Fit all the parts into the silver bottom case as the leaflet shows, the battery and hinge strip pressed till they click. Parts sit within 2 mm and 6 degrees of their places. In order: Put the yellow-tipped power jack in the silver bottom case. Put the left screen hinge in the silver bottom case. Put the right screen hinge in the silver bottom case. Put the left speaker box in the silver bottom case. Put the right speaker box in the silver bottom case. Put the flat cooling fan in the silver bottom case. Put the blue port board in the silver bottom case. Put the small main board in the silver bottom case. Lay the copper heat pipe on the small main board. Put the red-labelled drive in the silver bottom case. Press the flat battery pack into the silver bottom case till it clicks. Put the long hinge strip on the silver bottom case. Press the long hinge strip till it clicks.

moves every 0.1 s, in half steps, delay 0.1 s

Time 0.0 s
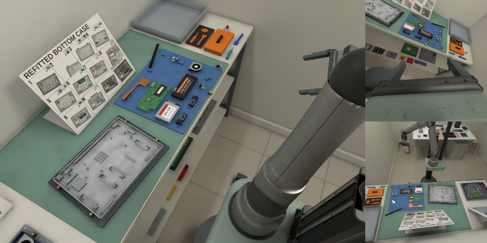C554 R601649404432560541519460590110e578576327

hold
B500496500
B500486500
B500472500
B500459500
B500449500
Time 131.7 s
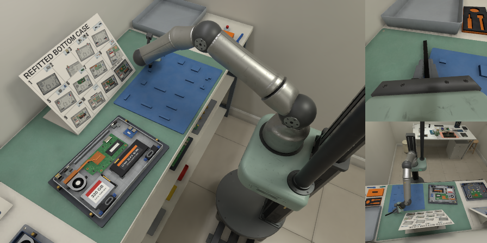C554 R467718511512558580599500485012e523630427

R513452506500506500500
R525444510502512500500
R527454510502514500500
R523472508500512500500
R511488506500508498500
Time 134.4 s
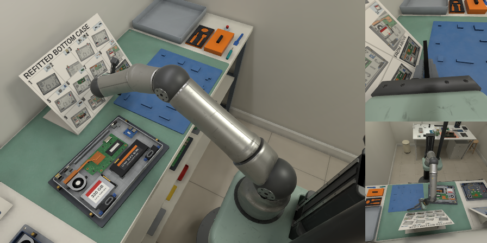C554 R440705448521558579597500474012e491624358

B499571499
B499570500
B499568500
B499565499
B500563499
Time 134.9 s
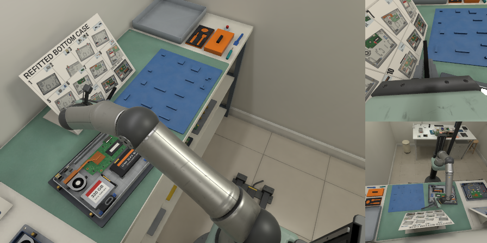C554 R422705414521558579597500474012e473624324

B499560500
B499556500
B500552499
B499547499
B499542500
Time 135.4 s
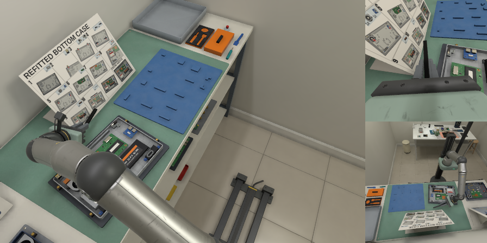C554 R408705386521557579597500474012e459624297

B500536500
B499529500
B499523500
B500517500
B500510500
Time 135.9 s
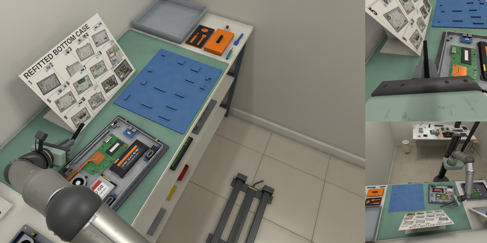C554 R400705371521557579597500474012e452624283

hold
hold
hold
hold
R502498500
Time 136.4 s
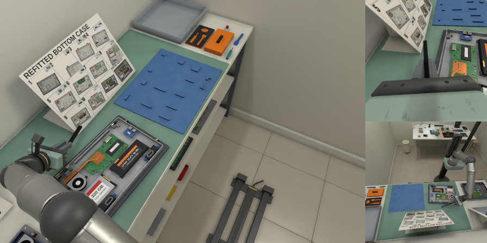C554 R399705370521558579597500474012e452624282

R512492504500506500500
R527484510502514500500
R550480518502526498500
R567486521502536498500
R567514521502536498500
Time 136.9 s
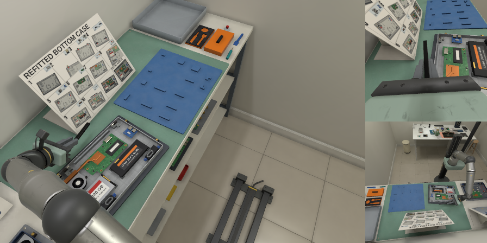C554 R410701373536556574590500457012e453624284

R558540519502530498500
R534544514502520498500
R513536504
R502522500
R500512500
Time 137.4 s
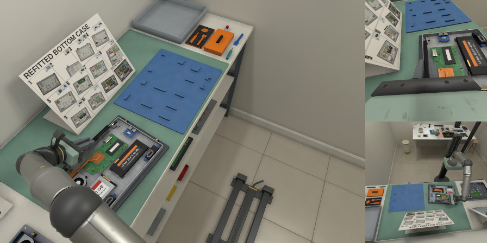C554 R418711376547555569582500443012e451632288

R500506500
hold
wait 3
R500504500
R500508500500502502500
R500510500
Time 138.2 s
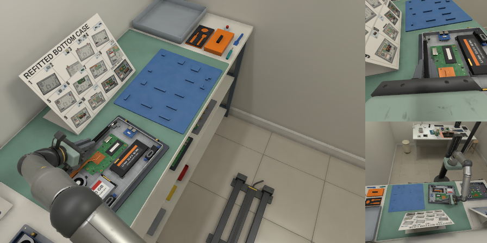C554 R418712376547555568582500443012e451633288

R502508500500500500500
R500506500
R500506500
hold
hold
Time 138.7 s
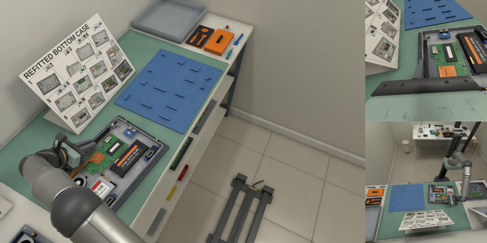C554 R418714376547555569582501443012e451633288

hold
R500498500
R500492500
R500490500
R500492500
hold
R500498500
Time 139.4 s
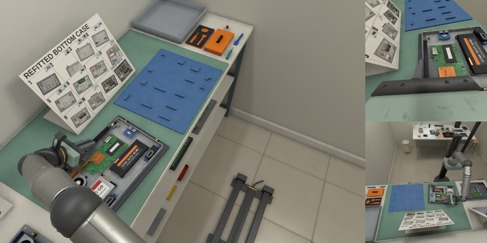C554 R418712376547555568582500443012e451632288

hold
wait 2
R502502500
R502504502502500498500
R500506502
R500508500
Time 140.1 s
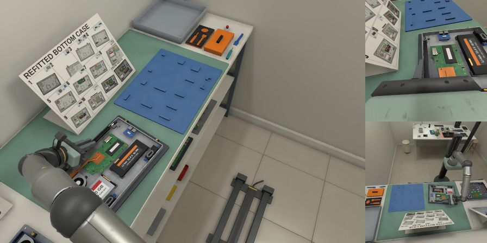C554 R418713376548554569582500443012e451633288

R500506500
R500506500
hold
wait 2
R500496500
R500492500
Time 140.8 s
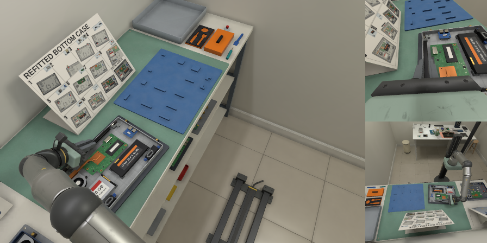C554 R418714376548554569582500443012e451634288

R500490500
R500492500
hold
R500498500
hold
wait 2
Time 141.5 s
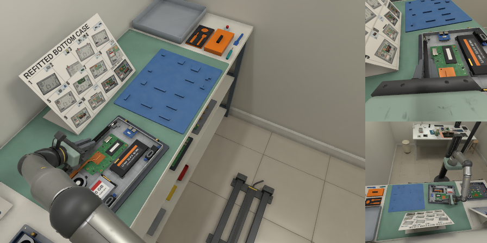C554 R418712376548554569582500443012e451633288

R500502500
R500506500
R500508500
R500508500
R500506500
R500504500
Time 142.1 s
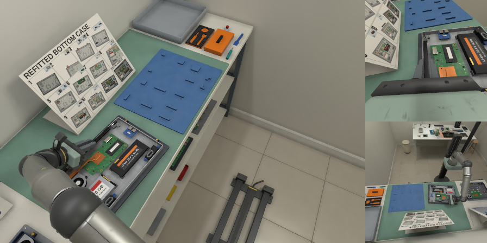C554 R418714376548554569582500443012e450634288

hold
R500502500
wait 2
R500496500
R500490500
R500490500
R500494500
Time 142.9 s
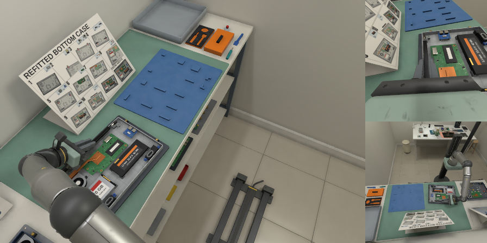C554 R418712376548554569582500443012e451633288

R500496500
hold
hold
R500500500
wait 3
R500500500502500502500
R500500500504500503500
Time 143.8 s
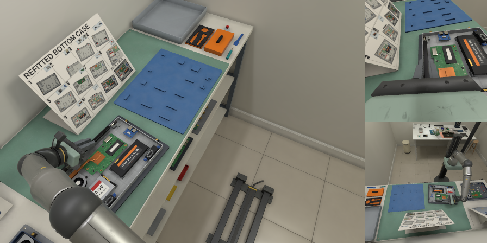C554 R418712376547554569582501443012e451632288

R500500500504500503500
R500500500502500502500
R500500500501500504500
R500500498501500504500
R500500498502500502500
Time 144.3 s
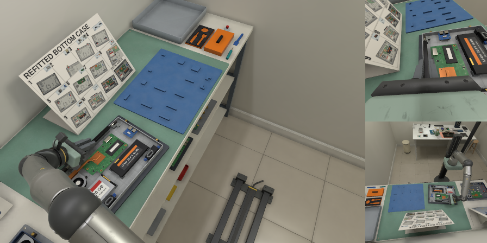C554 R418712376546554570582505443012e451631287

R500500500502500502500
R500500500504500503500
R500500500503500505500
hold
R502500500502500502500
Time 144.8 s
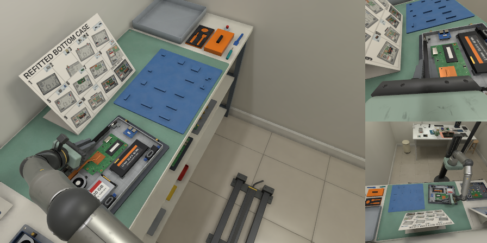C554 R418712376544554572582509443012e451630287

R502502500502500502500
R500502500502500502500
R500502500504500503500
R500506500502500502500
R500508500
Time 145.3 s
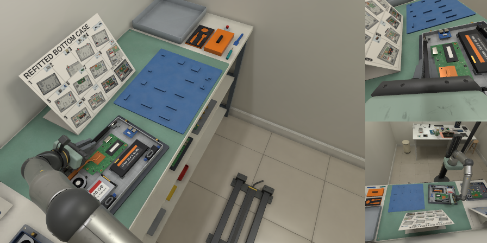C554 R418713376543553573582512443012e451630286

R500510500
R500506500
R500506500502500502500
hold
hold
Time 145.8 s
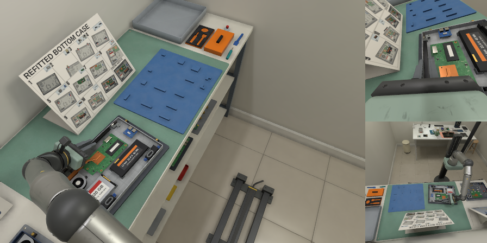C554 R418714376543553573582512443012e451631286

R500502500500500502510
R500502500500500502505
hold
hold
R500500500
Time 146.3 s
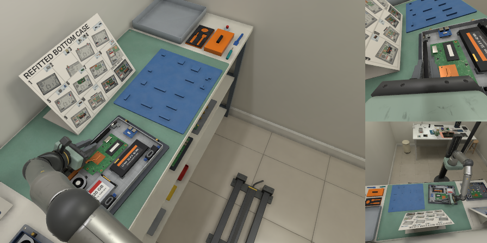C554 R418714376543554573581512443017e451630286

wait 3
R498496500495500493500
R498490498492500487500
R498490500492500487500
R498492500492500489500
hold
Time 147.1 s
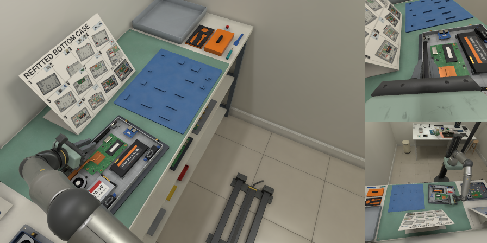C554 R418712376547554570582502443017e450633287

R498498498498500498500
hold
R500500500500500500483
hold
hold
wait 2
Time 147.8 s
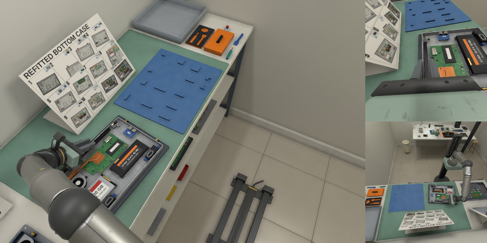C554 R418712376548554569582500443017e450633288

hold
hold
hold
R500504500
R500510500
R500514500
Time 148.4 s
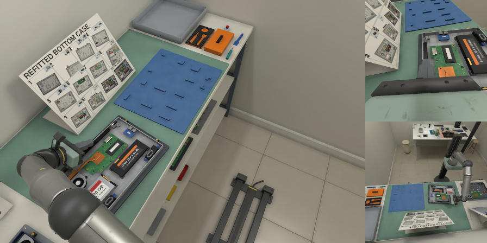C554 R418712376548554569582500443000e450633288

R500516500
R498524500
R498532500
R500536498
R502536498
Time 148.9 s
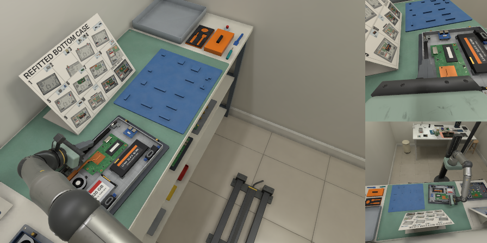C554 R418713376548552570582501443000e449635287

R502530498
R502520498
R502506498
R502488498e513484508
R502466500498500502540
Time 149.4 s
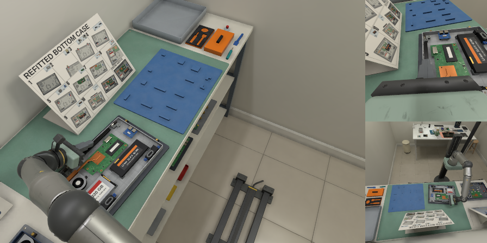C554 R418713376548553570582500443000e450634288

R504444499500500502540
R508430489498500502540
R513414480498500500531
R523408469
R531414456
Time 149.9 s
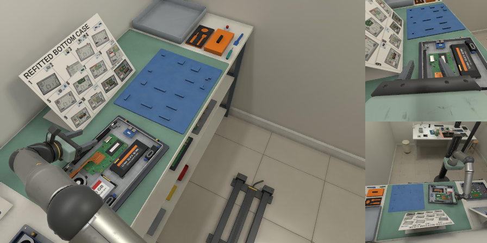C554 R420694373548554569582500443070e457617283

R543426444
R551438435500502500500
R554454430
R555470426
R549484435
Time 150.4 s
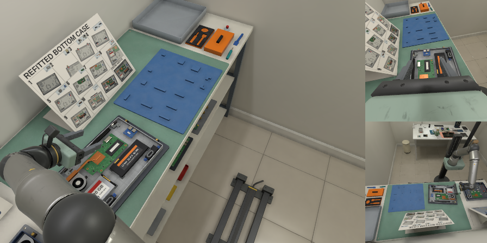C554 R433677355548554569582500443070e470596269

R536494455
R521500473
R510500485
R505500493
hold
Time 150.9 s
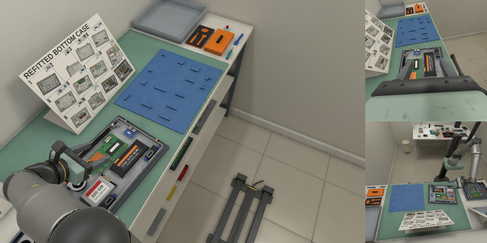C554 R440675346548554569582500443070e474591265

hold
hold
hold
hold
hold
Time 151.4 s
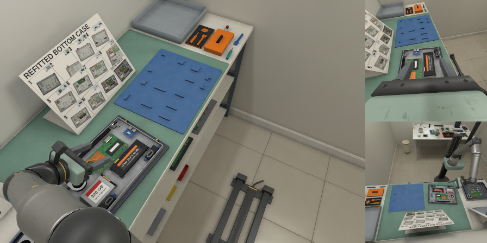C554 R440675346548554569582500443070e474591265

hold
hold
hold
hold
hold
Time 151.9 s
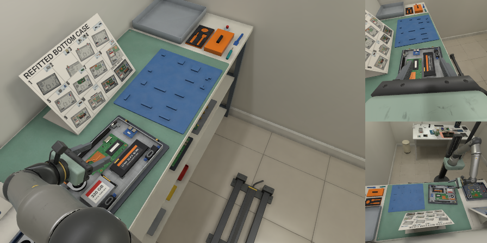C554 R440675346548554569582500443070e474591265

done
